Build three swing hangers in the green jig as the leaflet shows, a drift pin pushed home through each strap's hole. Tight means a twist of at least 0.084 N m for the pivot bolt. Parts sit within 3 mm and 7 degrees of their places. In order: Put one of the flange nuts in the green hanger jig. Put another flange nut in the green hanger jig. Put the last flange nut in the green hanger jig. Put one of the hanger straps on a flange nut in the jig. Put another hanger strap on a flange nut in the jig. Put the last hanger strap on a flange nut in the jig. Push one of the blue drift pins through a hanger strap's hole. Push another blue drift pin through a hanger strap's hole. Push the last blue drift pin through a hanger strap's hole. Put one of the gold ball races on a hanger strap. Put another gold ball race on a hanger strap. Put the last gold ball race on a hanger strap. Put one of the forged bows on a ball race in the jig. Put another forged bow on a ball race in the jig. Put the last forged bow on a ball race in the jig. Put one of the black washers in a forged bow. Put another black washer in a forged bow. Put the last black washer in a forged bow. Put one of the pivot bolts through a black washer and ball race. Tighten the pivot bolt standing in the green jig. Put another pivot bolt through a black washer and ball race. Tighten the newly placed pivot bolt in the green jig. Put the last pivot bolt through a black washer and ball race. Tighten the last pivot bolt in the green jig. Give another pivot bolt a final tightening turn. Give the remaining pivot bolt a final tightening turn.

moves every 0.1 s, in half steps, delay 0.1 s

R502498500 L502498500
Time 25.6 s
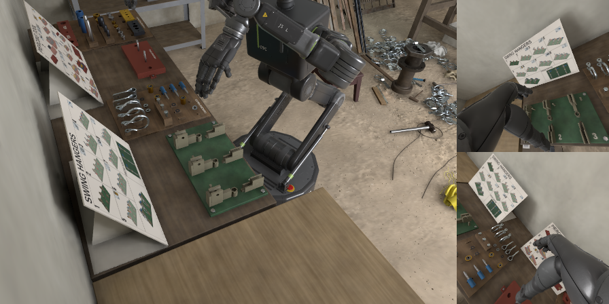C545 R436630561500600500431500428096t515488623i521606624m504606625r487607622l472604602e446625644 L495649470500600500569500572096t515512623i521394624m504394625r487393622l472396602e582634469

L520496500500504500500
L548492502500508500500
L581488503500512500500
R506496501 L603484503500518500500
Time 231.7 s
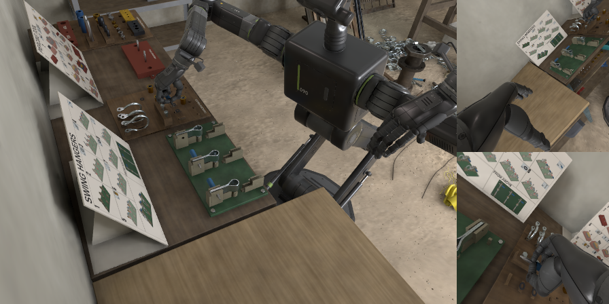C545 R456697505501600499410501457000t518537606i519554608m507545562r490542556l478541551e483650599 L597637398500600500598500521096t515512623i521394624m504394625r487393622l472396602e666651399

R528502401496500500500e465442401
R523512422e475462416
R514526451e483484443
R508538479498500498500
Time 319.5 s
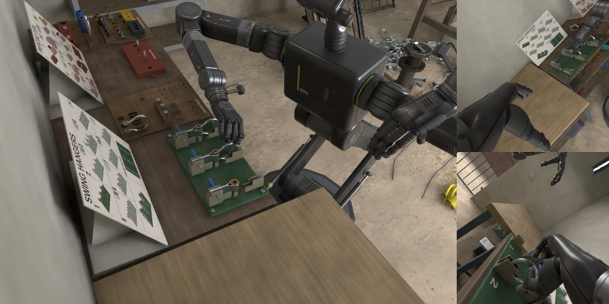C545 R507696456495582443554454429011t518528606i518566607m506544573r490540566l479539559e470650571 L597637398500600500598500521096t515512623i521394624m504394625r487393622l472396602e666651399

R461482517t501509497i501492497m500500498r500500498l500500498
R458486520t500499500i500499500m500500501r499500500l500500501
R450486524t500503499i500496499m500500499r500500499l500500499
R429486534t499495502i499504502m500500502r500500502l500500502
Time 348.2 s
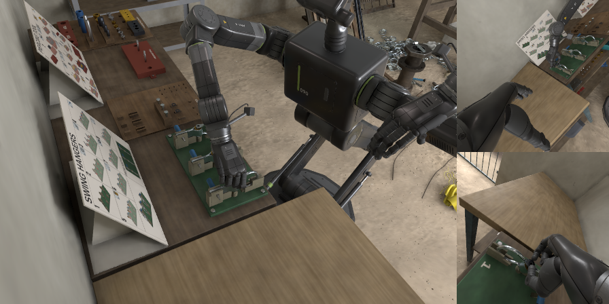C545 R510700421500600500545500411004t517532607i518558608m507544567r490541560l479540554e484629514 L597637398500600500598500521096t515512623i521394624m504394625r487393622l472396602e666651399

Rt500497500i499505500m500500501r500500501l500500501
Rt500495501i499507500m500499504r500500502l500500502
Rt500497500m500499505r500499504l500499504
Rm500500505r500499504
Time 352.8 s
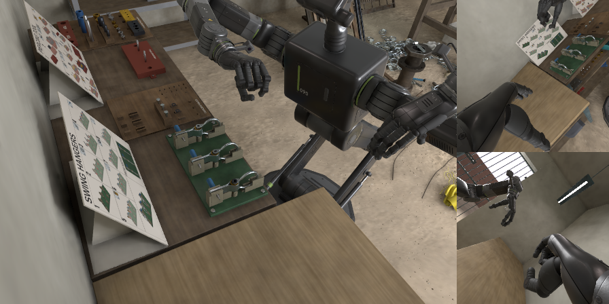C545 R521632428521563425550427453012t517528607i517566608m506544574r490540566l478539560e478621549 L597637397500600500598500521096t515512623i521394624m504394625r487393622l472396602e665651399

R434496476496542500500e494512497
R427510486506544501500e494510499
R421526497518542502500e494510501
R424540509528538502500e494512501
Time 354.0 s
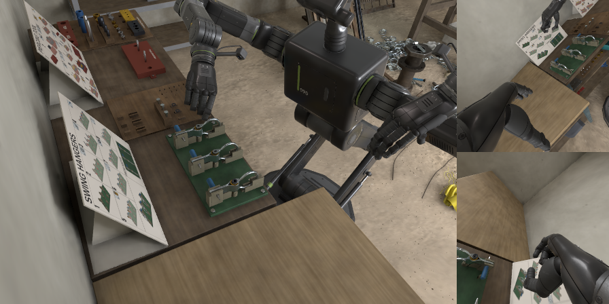C545 R488654436482592466517468407012t517528607i517566608m506544574r490540566l478539560e475627551 L597637397500600500598500521096t515512623i521394624m504394625r487393622l472396602e666652399

R525526554533478491500e498504502
R527520552529476489500e498504502
R526512548525478490500e498504502
R524506542519478490500e498504502
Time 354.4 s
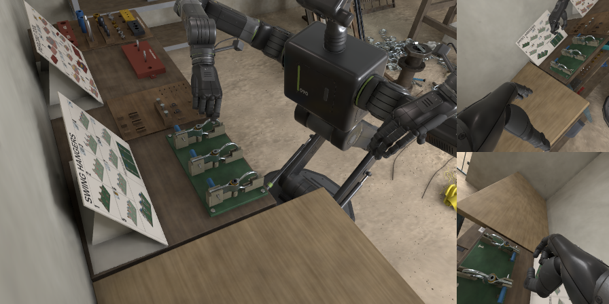C545 R493661447491599487529490405012t517528607i517566608m506544574r490540566l478539560e474628551 L597637398500600500598500521096t515512623i521394624m504394625r487393622l472396602e665652399

R521504536515480491500e498504502
R517502529511484493500e500500500
R512500521510488495500
R507498515506494495500
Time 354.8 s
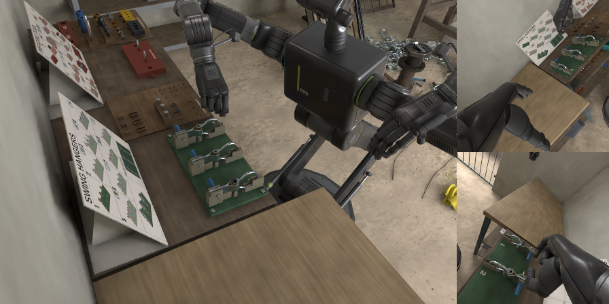C545 R498663455498600498542499409012t517528607i517566608m506544574r490540566l478539560e474628552 L597637397500600500598500521096t515512623i521394624m504394625r487393622l472396602e665652399

R505498508
hold
hold
hold
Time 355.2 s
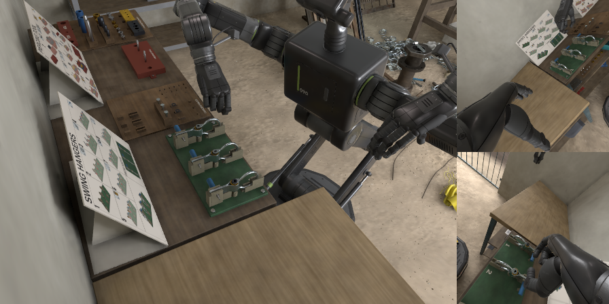C545 R499663456500600500544500410012t517528607i517566608m506544574r490540566l478539560e474628552 L597637397500600500598500521096t515512623i521394624m504394625r487393622l472396602e665652399

hold
hold
R500498504
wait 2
R488488521500490500500t500498500i500502500
R474478542500480500500
R458478568498474500500e494520545
R447486585500472500500e495524555
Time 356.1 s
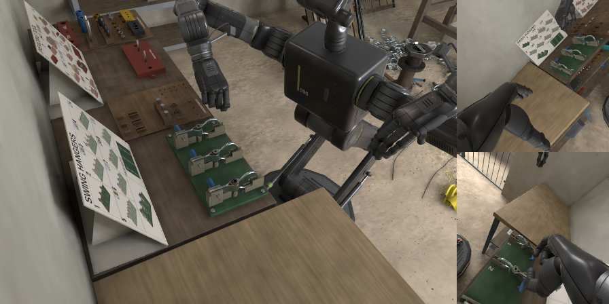C545 R497661460500600500550500413014t517527607i517567608m506544574r490540566l478539560e473630554 L598637397500600500598500521096t515512623i521394624m504394625r487393622l472396602e665652399

R442496595500472500500e495532561
R440508596500472500500e497536558
R440516594500472500500e499538556
R440522594502472500500e500538550
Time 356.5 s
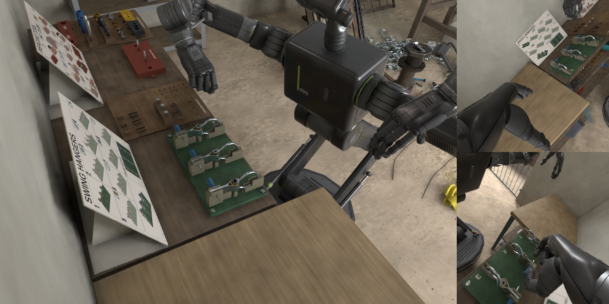C545 R485660477500600499566500425015t517526607i517568608m506544574r490540566l478539560e472636566 L597637398500600500598500521096t515512623i521394624m504394625r487393622l472396602e665652399

R444530591502474500500e504534550
R444540589502476500500e506530546
R445548587502478500500
R447554583502478500500
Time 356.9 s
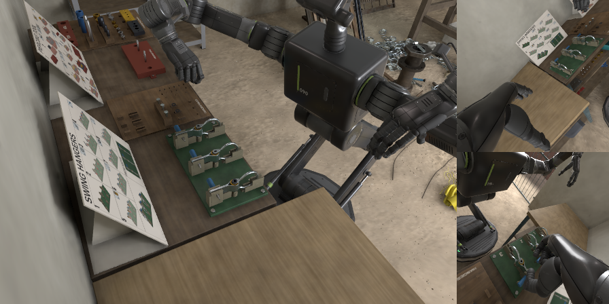C545 R473666496500600499579499438015t517526607i517568608m506544574r490540566l478539560e473643577 L597637398500600500598500521096t515512623i521394624m504394625r487393622l472396602e665651399

R451564579502480502500
R454568572500480502500
R460578566500482500500
R465582557500484500500
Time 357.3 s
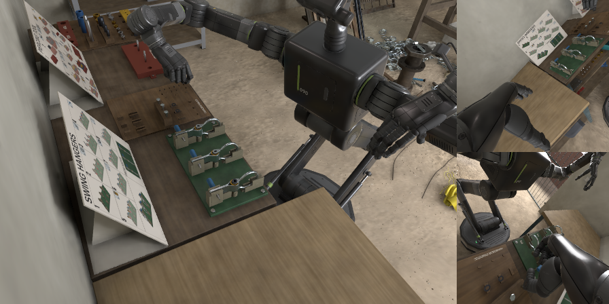C545 R463679512500600500587500450015t517526607i517568608m506544574r490540566l478539560e475651585 L597637398500600500598500521096t515512623i521394624m504394625r487393622l472396602e666651399

R470588549502488500500e508522521
R475584540502490502500e505516514
R482568528500492502500
R489546517
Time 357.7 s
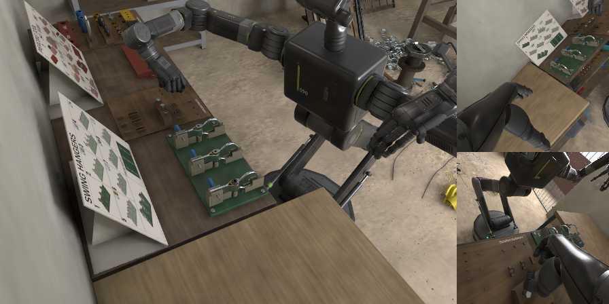C545 R456697522500600500591500459015t517526607i517568608m506544574r490540566l478539560e476656589 L597637398500600500598500521096t515512623i521394624m504394625r487393622l472396602e665652399

R497524508500498500500
R500506504
hold
hold
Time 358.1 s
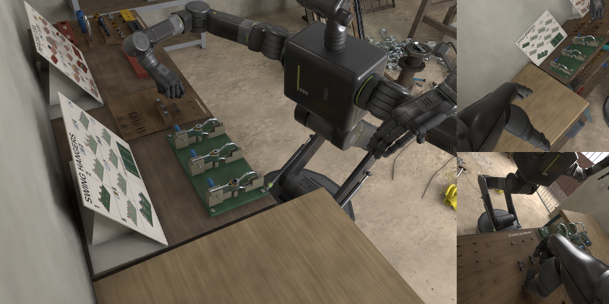C545 R455703524500600500592500461015t517526607i517568608m506544574r490540566l478539560e477658590 L597637398500600500598500521096t515512623i521394624m504394625r487393622l472396602e666651399

hold
hold
R502498498
hold
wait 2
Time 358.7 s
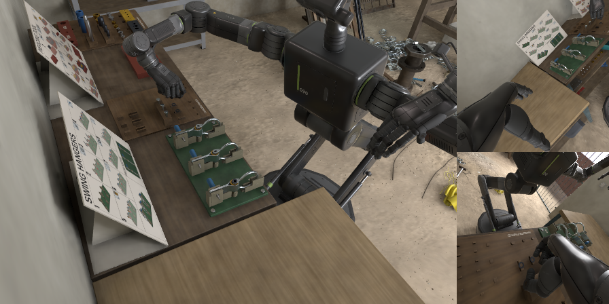C545 R455703524500600500592500461015t517526607i517568608m506544574r490540566l478539560e477658590 L597637398500600500598500521096t515512623i521394624m504394625r487393622l472396602e666651399

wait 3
R502518504
R503536508
R503544508
R502536504
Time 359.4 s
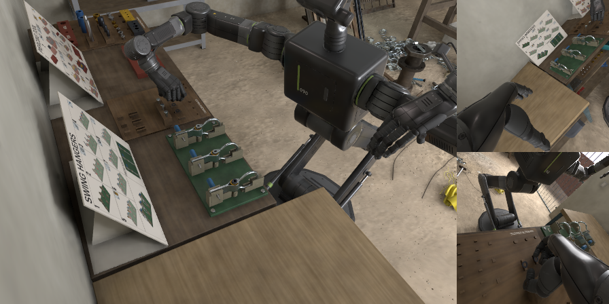C545 R455708525500600500592500461015t517526607i517568608m506544574r490540566l478539560e477659591 L597637398500600500598500521096t515512623i521394624m504394625r487393622l472396602e666651399

R502530502
R502524502
hold
hold
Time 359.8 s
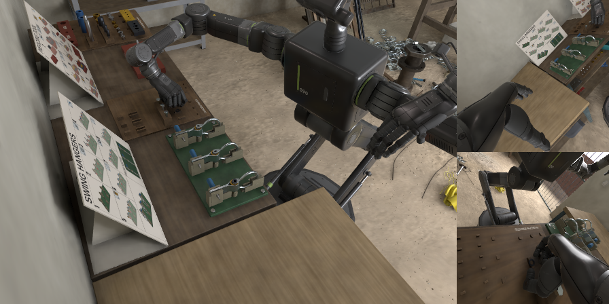C545 R455714525500600500592500461015t517526607i517568608m506544574r490540566l478539560e477660591 L597637398500600500598500521096t515512623i521394624m504394625r487393622l472396602e666651399

R500498500
hold
hold
Rt500505500i500494500
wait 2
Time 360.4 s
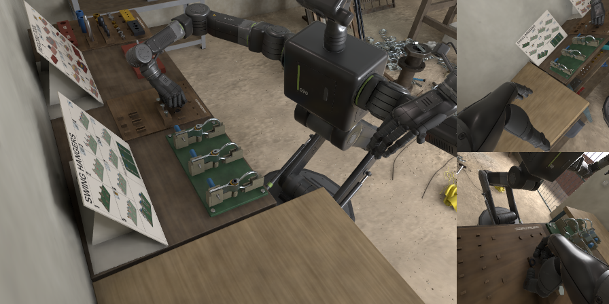C545 R455715525500600500592500461011t517528607i517565608m506544574r490540566l478539560e477661591 L597637398500600500598500521096t515512623i521394624m504394625r487393622l472396602e666651399

Ri501494500
Rt500501500i501494500
Rt501502499i501494499
Rt500503500i500499499
